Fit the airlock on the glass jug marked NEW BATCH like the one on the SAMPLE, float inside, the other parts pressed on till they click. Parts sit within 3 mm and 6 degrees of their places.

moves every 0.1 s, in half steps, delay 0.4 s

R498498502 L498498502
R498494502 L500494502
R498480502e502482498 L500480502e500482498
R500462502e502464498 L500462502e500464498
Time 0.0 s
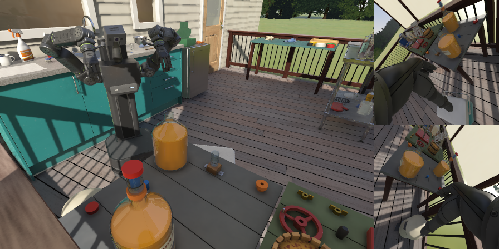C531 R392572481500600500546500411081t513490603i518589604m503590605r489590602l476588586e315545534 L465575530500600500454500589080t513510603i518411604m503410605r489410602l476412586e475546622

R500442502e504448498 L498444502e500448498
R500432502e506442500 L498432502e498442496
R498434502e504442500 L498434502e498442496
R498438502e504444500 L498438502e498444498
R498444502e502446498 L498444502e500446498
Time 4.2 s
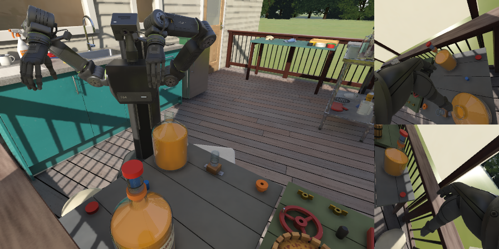C531 R384553405500600500503500400081t513490603i518589604m503590605r489590602l476588586e337527485 L471556418500600500497500600080t513510603i518411604m503410605r489410602l476412586e520527496

Li502500500r501549484l504536503
Lm502500500r502551462l506553484
Lr502533458l505543462
Ll502519464
Ll500501480
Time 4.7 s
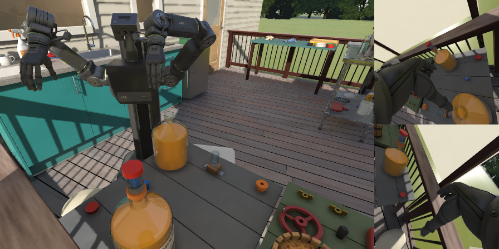C531 R385554405500600500503500400081t513490603i518589604m503590605r489590602l476588586e337527485 L471556418500600500497500600080t513510603i518411604m504410605r489423603l477418589e520527496

Ll500498494
Lr500500496l500500496
Rr500497501
Ri501500500m501500500r500480500l501490505
Ri502500500r501451484l504464503
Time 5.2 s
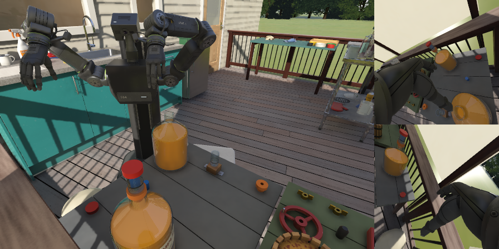C531 R385554405500600500503500400081t513490603i518589604m503590605r489590602l476588586e337527485 L471556418500600500497500600080t513511603i520411604m505410605r492467560l482467553e520527496

Rm502500500r502449462l506447484
Rr502467457l505457462
Rl502481463
Rl500498478
Rl500500495
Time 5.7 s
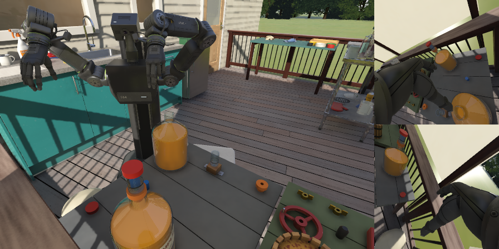C531 R385554405500600500503500400081t513490603i519589604m504590605r490553596l479564592e337527485 L471556417500600500497500600080t513511603i520411604m505410605r492467556l482467550e520527496

Rr500501497l500501497 L506502502500498500500t500496501i500507501m500504500
Rr500500498l500500499 L522514496498494502500t500491501i500512501m500510500
Rr500500498 L546530490498490502500t500489501i500513501m500512500
Rr500500499 L574550481498482504500t500491500i500505500m500511500
L596564475498478506500i500504500m500505500e558554499
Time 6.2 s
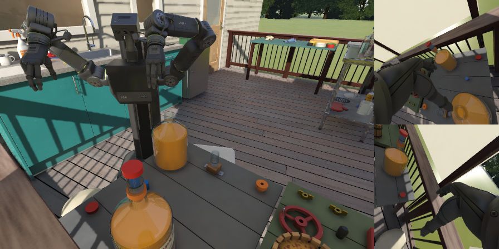C531 R385554405500600500503500400081t513489603i520589604m505590605r492533558l482532552e337527485 L471556418500600500497500600080t513511603i520411604m505411605r492467556l482467550e520527496

L610574471496474506500t500498500i500501500m500501500
L614578471496472506500t500483500i500509500m500508499r500499498l501500499e566574499
L616580471496472506500t500497500i500499500m500501500r500499500l501500500e560574501
L616580471496472506500t500501500i500499500
L616580471496472506500l500500501
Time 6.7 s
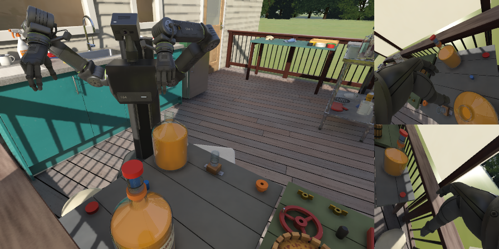C531 R385554405500600500503500400081t513489603i520589604m505590605r492534556l482532551e337527485 L485566413497600499485501599060t513498604i520425605m505424605r492467556l482467550e529535497

L614580471494472506500m500499500e544572502
L614582471496472506500t500501500e538572500
L614582471496472506500e534574498
L614582471496470506500e528568498
L614582471494470506500e522564496
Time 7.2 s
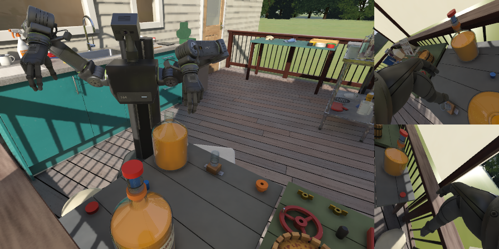C531 R385554405500600500503500400081t513489603i520589604m505590605r492534556l482532551e337527485 L507581407493600495467502594057t513495605i520426606m505426605r492466556l482467550e540549498

L614582471494470506500e516556494
L614582471494472506500e512554490
L612582471496472506500
L612584471496472506500
L612584471496472506500
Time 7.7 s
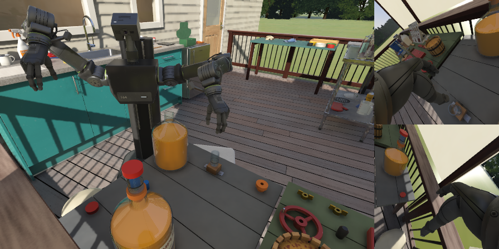C531 R385554405500600500503500400081t513489603i520589604m505590605r492534556l482532551e337527485 L533600400489599490447502585057t513496605i520426606m505426605r492466556l482467550e546563498

L610584471494472504500
L608586471494470504500
L606586471494470504500
L602586471494472506500
L590584473494474504500
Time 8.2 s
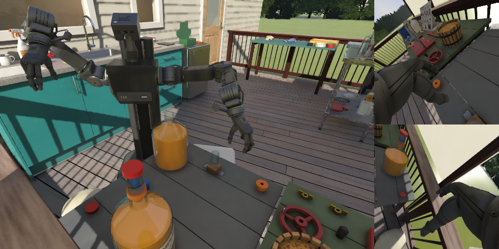C531 R385554405500600500503500400081t513489603i520589604m505590605r492534556l482532551e337527485 L554616394486598486433501574057t513496605i520426606m505426605r492466556l482467550e547571493

L570574479494478504500
L546556486496484502500
L524532492
L508514496
hold
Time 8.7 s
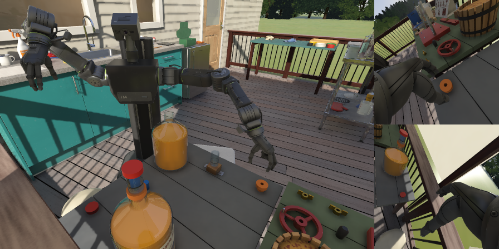C531 R385554404500600500503500400081t513489603i520589604m505590605r492534556l482532551e337527485 L576635388485597480419500559057t513496605i520426606m505426605r492466556l482467550e541580482

hold
hold
hold
hold
L496496502
